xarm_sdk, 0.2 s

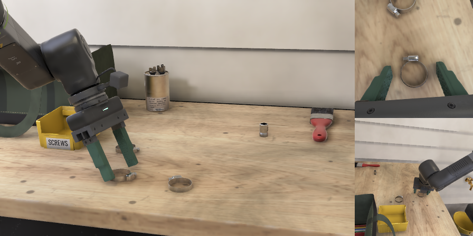R 149 506 22, 42 -9 -91, -22 -98 0, 66. Camera 515 -364 403, -27 92 -30, 96 27 -3
arm.set_servo_cartesian([148.6, 506.4, 22.3, -179.9, -25.2, -12.7])
arm.set_gripper_position(509)

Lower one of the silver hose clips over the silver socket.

arm.set_servo_cartesian([148.4, 506.2, 18.3, -179.9, -25.2, -12.9])
